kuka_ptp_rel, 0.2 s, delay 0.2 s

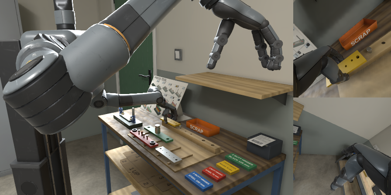R joints 45 72 -12 123 70 -98 48, 545 -266 528, 0 0 -100, 100 0 0, 96, tips 17 -13 122, 29 106 123, 6 107 125, -18 107 121. L joints -14 24 21 93 16 -53 18, 407 594 58, 0 0 -100, -81 -59 0, 42, tips 17 -17 124, 26 -75 125, 6 -76 125, -15 -76 121. Torso joints 792. Base. Camera 391 -765 590, -9 96 -27, 100 9 -3

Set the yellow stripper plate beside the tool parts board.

R: PTP_REL {A1 -0.02, A2 0.02, A3 0.05, A4 0.05, A5 0.03, A6 -0.02, A7 0.03}
L: PTP_REL {A1 -0.03, A2 -0.12, A3 -0.33, A4 -0.46, A5 -0.33, A6 0.87, A7 -0.35}
L: GRIP(26.8)
